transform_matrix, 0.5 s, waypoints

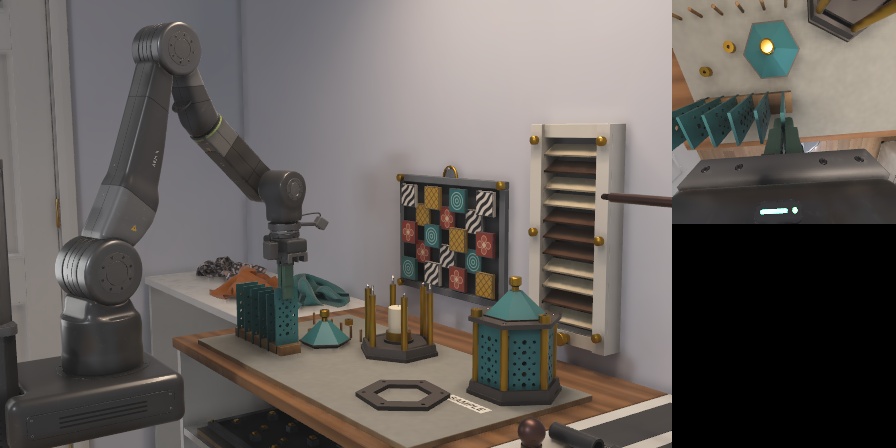R 469 41 963, 0 0 -100, 1 -100 0, 3. Base. Camera -364 -1486 1325, 53 84 -12, 85 -53 -1
matrix: 1.000 0.009 0.003 0.469 0.009 -1.000 0.001 0.041 0.003 -0.001 -1.000 0.963; gripper: 0.003
base: 0.000 0.000 0.000

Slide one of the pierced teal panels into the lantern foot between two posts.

matrix: 0.986 0.166 0.004 0.507 0.166 -0.986 0.003 0.017 0.005 -0.002 -1.000 1.061; gripper: 0.000
